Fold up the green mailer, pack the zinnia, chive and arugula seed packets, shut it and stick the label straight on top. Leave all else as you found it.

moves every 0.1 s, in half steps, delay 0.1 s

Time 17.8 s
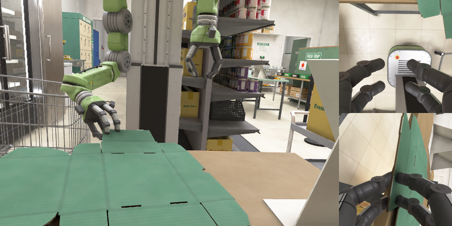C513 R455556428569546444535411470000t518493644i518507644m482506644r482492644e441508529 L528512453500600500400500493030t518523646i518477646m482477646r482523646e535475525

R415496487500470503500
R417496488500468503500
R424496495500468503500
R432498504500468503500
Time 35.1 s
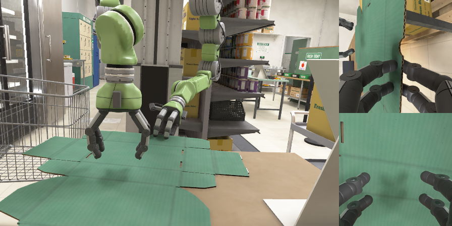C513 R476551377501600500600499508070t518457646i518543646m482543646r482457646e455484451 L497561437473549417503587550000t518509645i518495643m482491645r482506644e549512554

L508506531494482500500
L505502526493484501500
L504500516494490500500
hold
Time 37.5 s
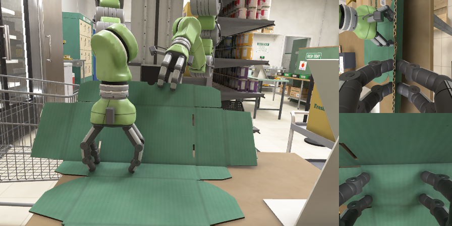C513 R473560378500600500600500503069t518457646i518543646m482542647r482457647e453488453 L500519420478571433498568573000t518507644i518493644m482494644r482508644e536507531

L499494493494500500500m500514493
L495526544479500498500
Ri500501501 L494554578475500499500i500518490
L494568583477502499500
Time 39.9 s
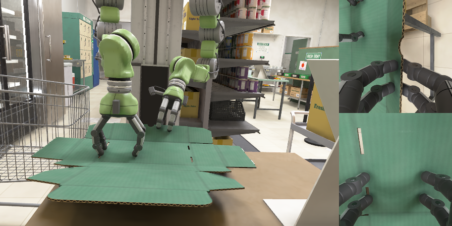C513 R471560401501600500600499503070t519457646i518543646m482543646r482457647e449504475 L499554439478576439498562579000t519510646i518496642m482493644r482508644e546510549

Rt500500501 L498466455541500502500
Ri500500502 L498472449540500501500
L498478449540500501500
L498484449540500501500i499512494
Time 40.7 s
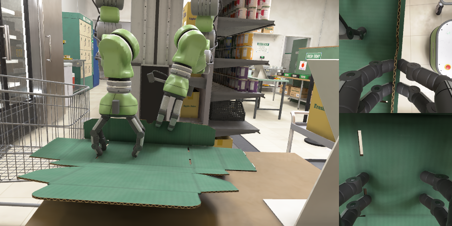C513 R471560401501600500600499503070t518456647i518542647m482543647r482455647e449504475 L500549423476597492497508600000t519508644i518494644m482494644r482507644e530502506

Rt500506499i500489499m500490499r500510500 L499518465538500500500
Ri500490499 L501522472535500499500
Rt500503500i500492500m500495500r500509500 L501524477530500499500i500517490r500483492
R498514507t500499500i500497500m500500501r500506500 L502522484524500502500
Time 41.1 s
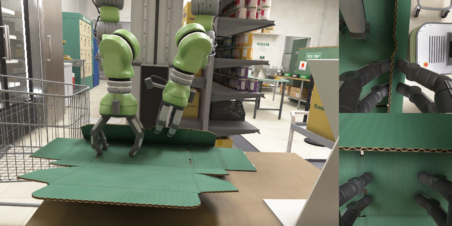C513 R471560401500600499600500503060t518461646i518537645m482535646r482456646e449504475 L499552417476595520497479598000t519507644i518492644m482494644r482509643e527491480

Rt500498500i500500501m500503501r500504500 L502518493514500500500
Rt500497500i500501501m500504501r500503500 L501512501501500501500t500493497i500519490r500482493
Ri500502501r500502500 L501502516484502501500
Rt500498500m500505501r500501500 L501492527467502501500
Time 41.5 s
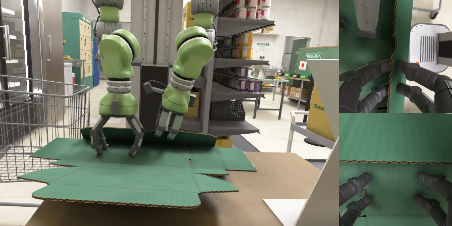C513 R470560401500600499600500503063t518459646i518538646m482536646r482456646e449504475 L499552417475594523497476597000t519507644i518492644m482494644r482509643e527490478

Ri500502501 L500486538460500499500
Rt500498500i500503501 L500486544459500500500r500483493
Rm500506501r500500501 L499490545460500499500
R501512507 L497494544460500499500
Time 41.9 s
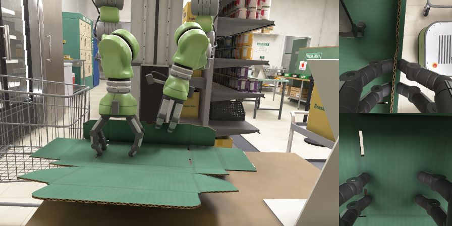C513 R470560401500600499600500503064t518458646i518537646m482536646r482456646e449504475 L500549424476597496497504600000t519508644i518494643m482493644r482507644e530499502

R501502507t500500501i500504501r500502500e501500501 L496496542460500499500e518542607
R501492507i500505501 L498498541462500500500t500490495i500515492r500483492
R514484506t500501500 L499502537466500499500
R525480503t500500499i500505501m500504500r500500499 L501504530475500499500
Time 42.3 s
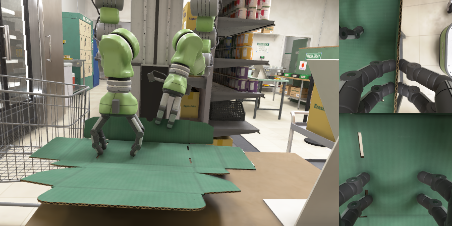C513 R471559402500600500600500503068t518457647i518541647m482541647r482458646e449503475 L499549431477593470497530595000t519509645i518495643m482493644r482507644e534506523

R521484502i500502500r500499500 L499504520486502500500
R507494502t500499500r500499500
hold
hold
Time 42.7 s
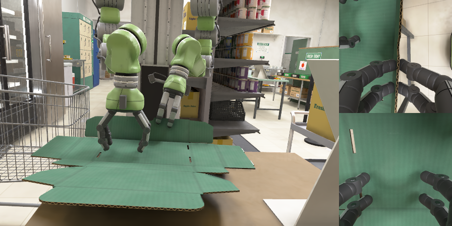C513 R474557402499600500600501503070t518457646i518543647m482543647r482457646e451502475 L499549433477590464498536593000t519509645i518495643m482493644r482507644e535507528

hold
R507498499500496500500 L501500501500494500500
R514498495500490500500 L503500503500490500500
R516500493500488500500 L503500503500488500500
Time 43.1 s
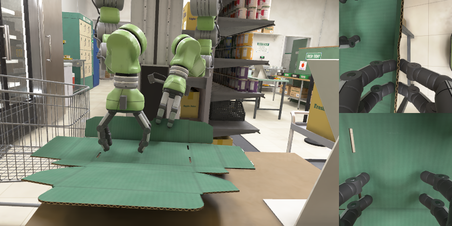C513 R476557401499600500600501506070t518457646i518543647m482543647r482457646e451502474 L499549433478590464494536593000t519509645i518495643m482492644r482506644e536507529

R514500495500490500500 L503500503500488500500
R510498496499494499500
hold
hold
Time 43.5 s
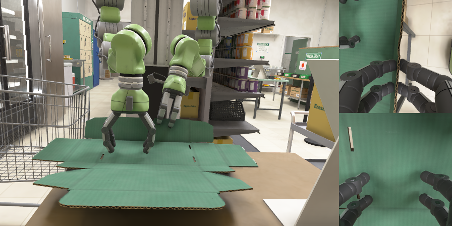C513 R478557400500600500599500511070t518457646i518543647m482543647r482457646e452501473 L500549433480590463490536593000t519509645i518495643m482492644r482506644e536507529

R499498501500500500500
hold
R499500499 L500498497 B498501500
R497500491 L497498491 B495501501
R496498484 L498498486 B492501502
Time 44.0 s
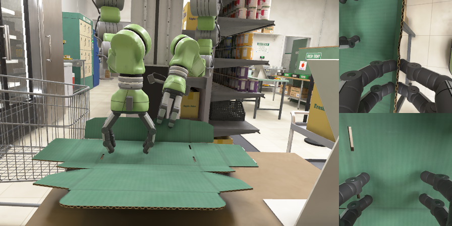C513 R478557400500600500599500511070t518457646i518543647m482543647r482457646e453501472 L500549433480591463490536593000t519509645i518495643m482492644r482506644e536507529

R496496482 L496498482 B489500502
R493498479 L496500476 B487501502
R492500477500502500500 L495500474 B486501502
R492498474 L495498474499502499500 B486501503
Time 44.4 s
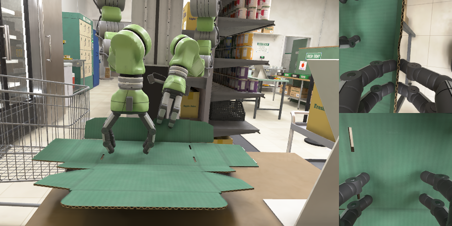C513 R477557400500600500599500512070t518457646i518543647m482543647r482457646e454498473 L500549433480591463489536593000t519509645i518495643m482492644r482506644e534507529

R495498474 L495498474 B487501503
R496498479 L496498476 B488501502
R496498482 L496500482 B490501502
R496500490 L497500489 B493500501
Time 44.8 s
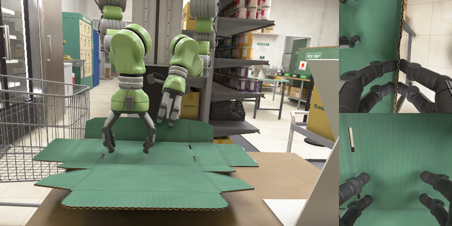C513 R478557400500600501599500512070t518457646i518543647m482543647r482457646e454496473 L500549433480590462489536593000t519509645i518495643m482493644r482506644e533507530

R499498496
hold
hold
hold
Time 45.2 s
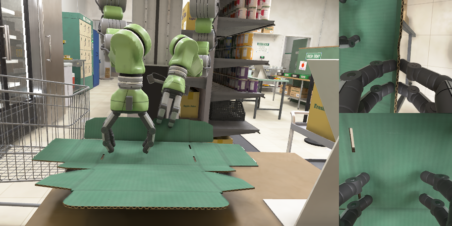C513 R477557400500600500599500512070t518457646i518543647m482543647r482457646e454495473 L500550433480590462489536593000t519509645i518495643m482493644r482506644e533507530

hold
hold
R497508503500504500500 Lt500494498i500509496m500508497r500490495
R494518503500506500500 Lt500499499i500502499m500502499r500498499
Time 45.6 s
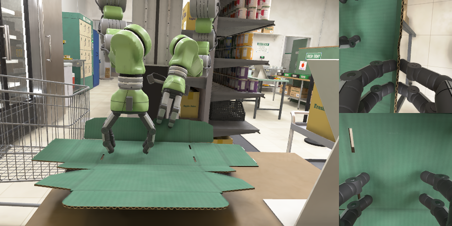C513 R477557400500600500599500512070t518457646i518543647m482543647r482457646e454495473 L500549433480590462489536593000t519509645i518495643m482493644r482506644e533507530

R491524503499506499500 Lt500501500i500499500m500499500r500501500
R491522503499506499500 Li500500499m500500499r500499500
R493518504 Li500500499m500500499r500500499
R494516506501504501500m500499500r500499501 Lt500501500i500499500m500499500r500500499
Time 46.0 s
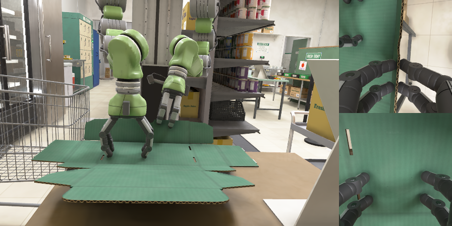C513 R476560400501600499600499508071t518457646i518544646m482544646r482458646e454496474 L500549434480590462489536592001t519511645i518493643m482491644r482508645e533507530

R496516504501502501500 Lt500507500i500492501m500493501r500508500
Rm500498500 Lt500513500i500485502m500486501r500515501
R497516506i500499501r500498501 Lt500510501i500486503m500488502r500514502
Lr500508501
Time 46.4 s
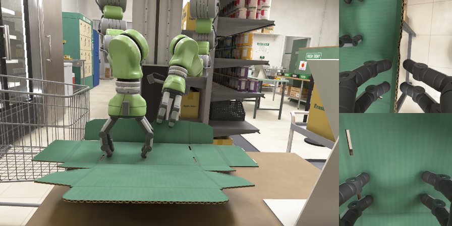C513 R476560400501600499600500507071t518457646i518544646m482544646r482458646e454496474 L500549434480590462489536592024t519522645i518482645m482480646r482520645e533507530

Rm500497500 Lr500503501
Ri500498501r500497501 L499496501t500503501i500496501m500496501r500503501
L503480509i500496500m500497500
Rm500498501r500497502 L505464514m500497500
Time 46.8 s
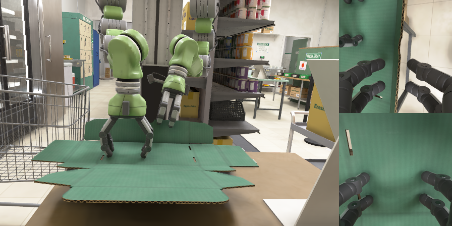C513 R476560400501600499600499507071t518457646i518544646m482543646r482458646e454496474 L500548434480590462489537592032t519525647i518476647m482476647r482524647e533507530

L509464516500502500500
Rr500496502 L514472512501504499500t500499500i500501500m500501500r500499500
Ri500498501 L521482508500512497500t500495499i500506499m500507499r500494499
L525484503500520494500t500497500i500502500m500502500r500497500
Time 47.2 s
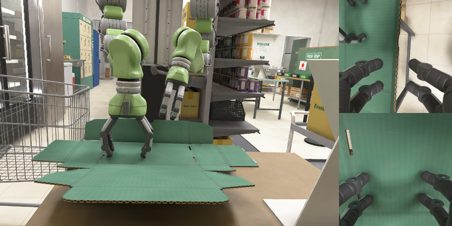C513 R476560400500600499600500507071t518457646i518543647m482542647r482458647e454496474 L502542437480590463492537593033t519525647i518475646m482475647r482524647e533505532

L531488504500528492500t500498500m500501500
L535490505499532490500t500495499i500507499m500507498r500493498
Rm500500499r500495501 L537492504499536490500t500498500i500501500m500502500r500498500
L538494502500536489500i500501500r500498500
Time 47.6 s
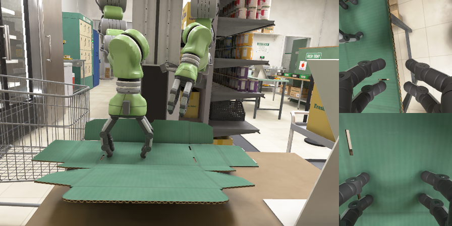C513 R477560400500600499600500507071t518457646i518543647m482542647r482458647e454496474 L510540438477592467517537591022t519519646i518481646m482482645r482518646e534504532

L537498501500534489500t500494498i500507498m500507498r500493498
Rm500501500 L534502501500532489500t500502500i500498500m500497500r500503500
Rr500495500 L534508498499534490500i500497501m500496501
Rr500494500 L535512497499536490500r500507502
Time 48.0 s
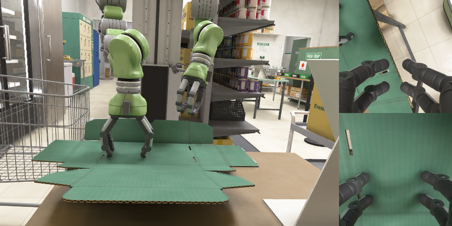C513 R477560400500600499600500507071t518457646i518543647m482542646r482458647e454496474 L517539438477593472538536585020t519518646i518482645m482482645r482517645e534504530

L537518495500536489500t500506501i500494501m500494501r500507501
L534522492500532489500t500503500i500497500m500497500r500504500
L533528491500526492500t500506500i500494500m500494500r500506500
L529530489499520493500
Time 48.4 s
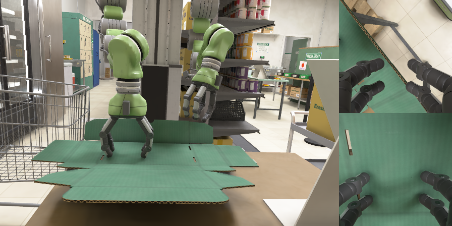C513 R477560400501600499600499507070t518457646i518543647m482542646r482458646e454496474 L525544437477595477560532573032t519524647i518476646m482476647r482524646e535504526

Rr500494501 L525534482499512496500
L521534469
L520512448
L516484430
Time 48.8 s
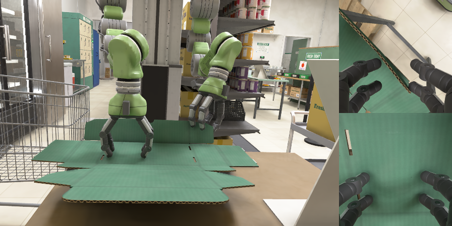C513 R477560400501600499600499507070t518457646i518543647m482542646r482457646e454496474 L531550431477595479566531568040t519528647i518472647m482472647r482528647e537506519

L498466419
Rr500494501 L474466423
L446472438
L429482454t499498500
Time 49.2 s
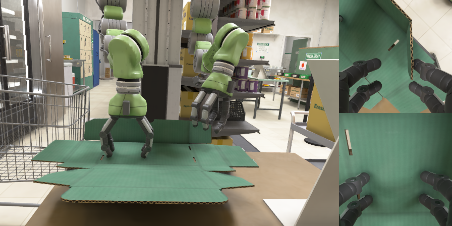C513 R477560399500600499600500507070t518457646i518543647m482542646r482457647e454496474 L528545417477595479566531568041t519530647i518472647m482472647r482528647e537502507

L419492478
L427498495497500500500t499497500
L478496485489504505500
L538488461477508511500t500498499
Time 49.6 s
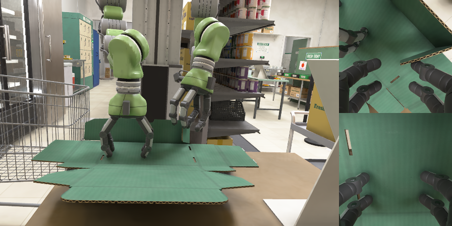C513 R477560399501600499600499507070t518457646i518543647m482542646r482457647e454496474 L514543411476594476567534566039t518528647i518472647m482472647r482528647e533500501

Ri500499500 L576490444468510516500
Rr500493500 L591496439467510518500
L589506437466510516500t501501500
L584514437469508513500
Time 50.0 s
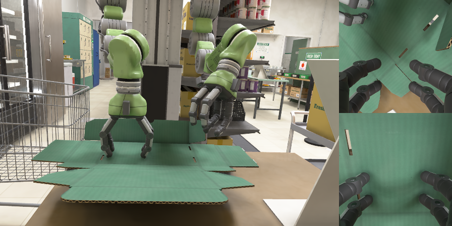C513 R477560399500600499600500507070t518457646i518543646m482542646r482457646e454496474 L531542398463583458566555551038t518527646i518472647m482472647r482528647e541502499

Ri500500501 L567520428480506508500
Rm500501500r500494501 L552522418
L535528412497500500500
L523536417
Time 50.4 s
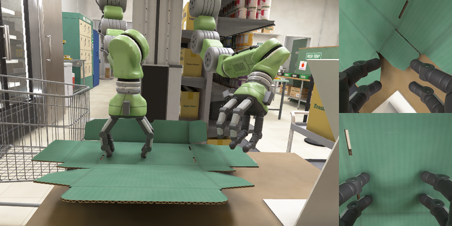C513 R477560399500600499600500507070t518457646i518543646m482543646r482457646e454496474 L543547382458578453565562544039t519527646i518472647m482472647r482528647e549497486

L510544435
L497546456
L475534477
L459510492
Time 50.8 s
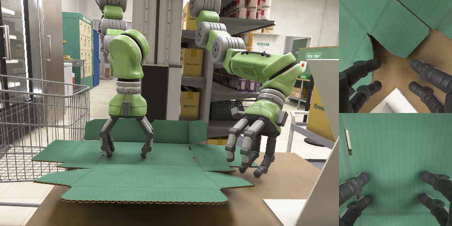C513 R477560399500600499600500507070t518457646i518543646m482543646r482457646e454496474 L543555371459577452565562544039t519527646i518472647m482472647r482528647e550490475

L456478506
L462454512
L459440515
Ri500501501 L450438514
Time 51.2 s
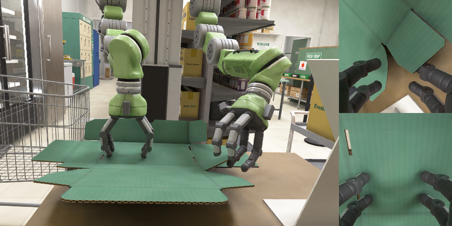C513 R477560399500600499600500507070t518457646i518543646m482543646r482457646e454496474 L535548373459578452565562544040t519528646i518472647m482472647r482528647e546493479

L433448511
Ri500501502r500494502 L422464505t499499500
L418486498e468506498
L431504497
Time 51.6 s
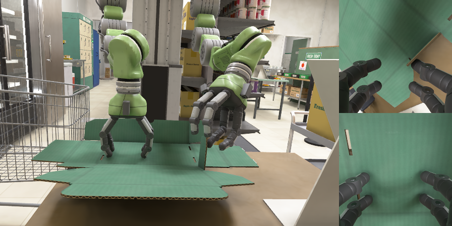C513 R477560399500600499600500507070t518457646i518543647m482543646r482457647e454496474 L520540374460578452565561544041t518529647i518472647m482472647r482528647e539494481

Rr500493501 L478502515t500498500
L530488538
L566484561
L579486574
